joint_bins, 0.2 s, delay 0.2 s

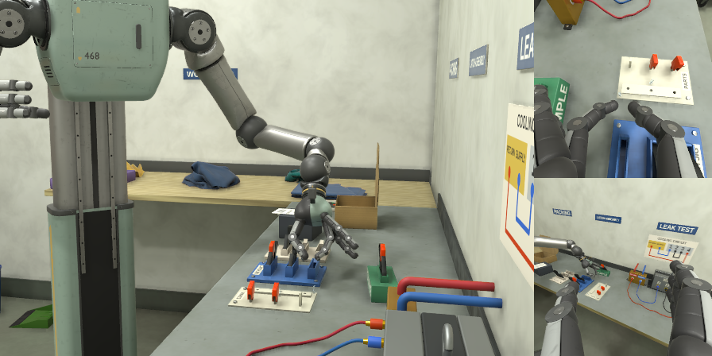R joints -14 45 30 116 -65 35 122, 455 -264 436, 42 91 -7, 89 -40 20, 126, tips 0 -75 145, 23 74 147, 0 74 147, -23 74 147. L joints -8 35 8 93 -58 -20 110, 502 332 87, 51 -41 -76, -68 -73 -6, 13, tips 0 16 144, 23 -101 131, 0 -14 146, -23 -98 133. Torso joints 906. Base. Camera 1594 -495 477, -83 53 -15, 54 84 0

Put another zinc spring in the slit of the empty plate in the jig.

128 128 128 128 128 128 128 255 128 128 128 128 128 128 128 128 128 128 128 128 133 124 123 116 135 130 118 29 128 128 128 128 128 128 128 128 128 128 128 128 128 128 128 128
